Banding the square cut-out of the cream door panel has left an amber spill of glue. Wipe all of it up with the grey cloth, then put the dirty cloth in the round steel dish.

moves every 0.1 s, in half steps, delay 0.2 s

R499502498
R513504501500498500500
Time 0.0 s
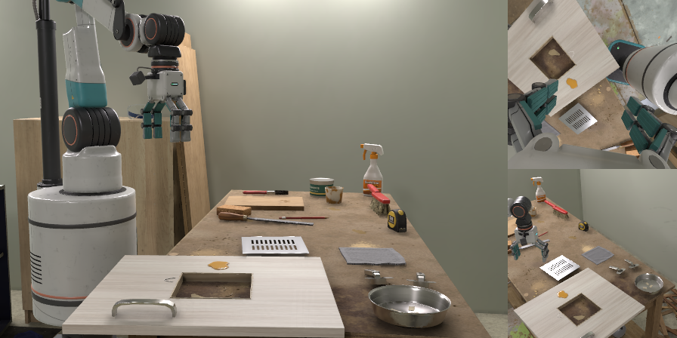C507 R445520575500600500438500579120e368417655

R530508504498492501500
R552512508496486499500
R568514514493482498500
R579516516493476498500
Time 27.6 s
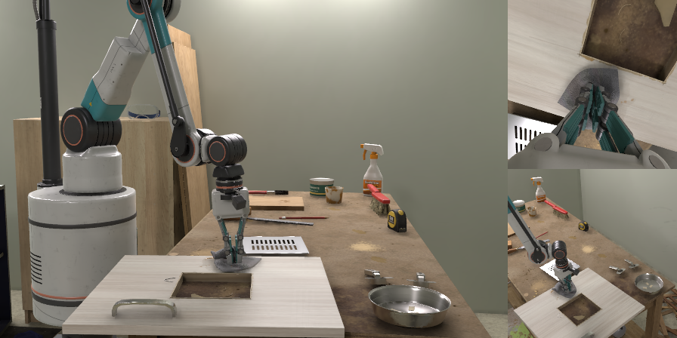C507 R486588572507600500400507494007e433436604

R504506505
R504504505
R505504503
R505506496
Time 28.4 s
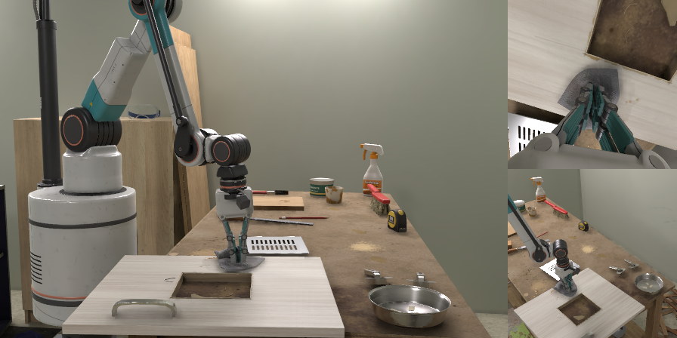C507 R488588572507600500400507494007e434436605

R504506499
R505504503
R505504505
R505506505
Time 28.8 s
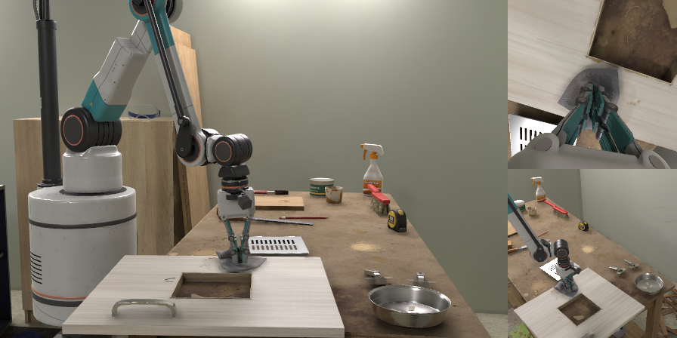C507 R489588572507600500400507494007e435437604

R505506505
R505504503
R504504501
R503506497
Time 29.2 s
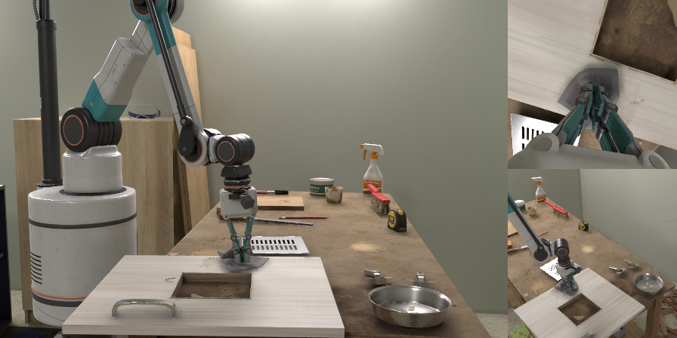C507 R490588573507600500400507494007e435437605

R505506495
R505504495
R505506495
R505506495
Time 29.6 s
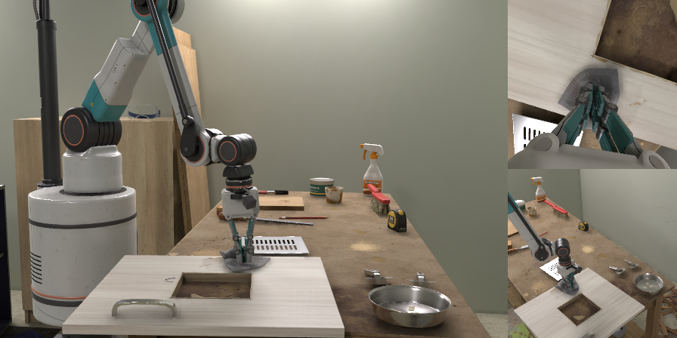C507 R491588573507600500400507494007e436437605

R505504496
R504504501
R505506505
R505506505
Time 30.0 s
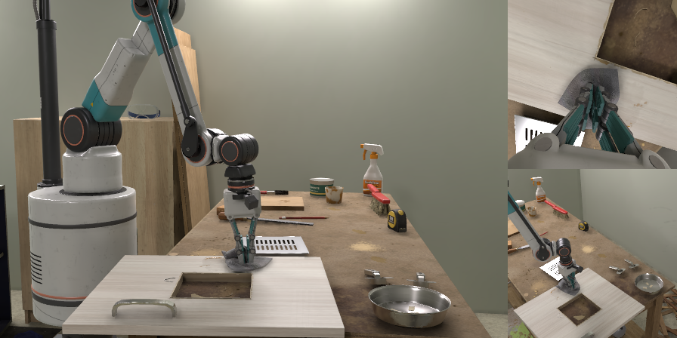C507 R492588572507600500400507494007e436437605

R505504505
R505504505
R504506501
R505506496
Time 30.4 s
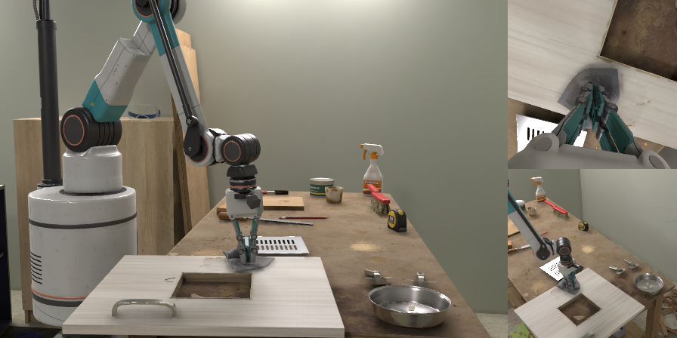C507 R494588573507600500400507494007e437438606

R505504495
R505504495
R505504495
R505506495
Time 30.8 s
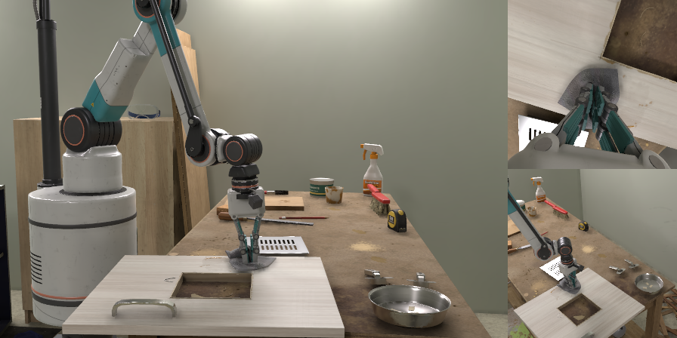C507 R495588573507600500400507494007e437438606

R504506499
R502504501
R504504505
R504506505
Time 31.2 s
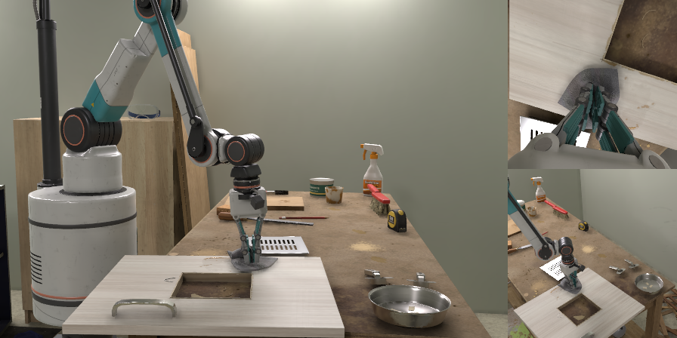C507 R496588573507600500400507494007e437438605

R504506505
R503504503
R502504501
R501506498
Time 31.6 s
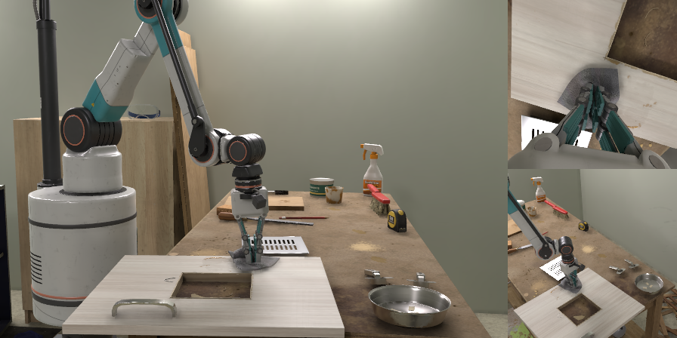C507 R497588574507600500400507494007e438438606

R503506495
R502504493
R502504493
hold
